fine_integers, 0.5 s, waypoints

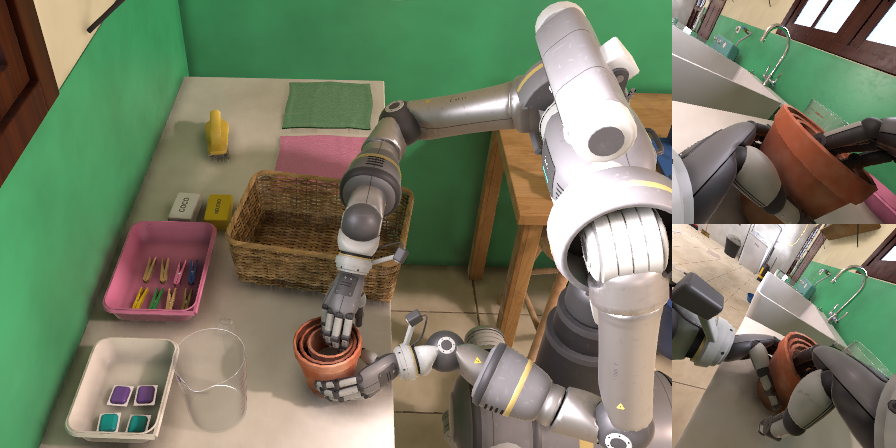R 504 118 77, -6 13 -99, 36 93 10, 60, tips 13 4 105, 17 79 105, 3 75 105, -10 75 102, -23 74 92. L 537 169 52, 90 -39 -21, -40 -92 -2, 81, tips 12 16 101, 19 -91 102, 4 -86 106, -10 -84 102, -23 -84 88. Camera 506 969 1077, 2 -76 -65, -100 -4 0
50420,11840,7736,-5487,-30080,-1759,6025,1263,419,10459,1724,7947,10488,304,7462,10526,-1031,7487,10215,-2267,7368,9216,53656,16854,5238,22185,-4807,18004,8060,1167,1596,10108,1903,-9136,10191,391,-8642,10585,-1017,-8445,10240,-2283,-8361,8807

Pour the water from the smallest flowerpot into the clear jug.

49965,11051,9434,-5450,-29985,-1938,4423,1271,410,10459,1970,5290,10301,300,7462,10528,-1035,7472,10215,-2710,7187,9193,53921,17596,5082,22252,-4637,17917,7639,1416,-1888,10506,1723,-7322,10603,352,-7390,10603,-1020,-7942,10342,-2370,-8531,8720
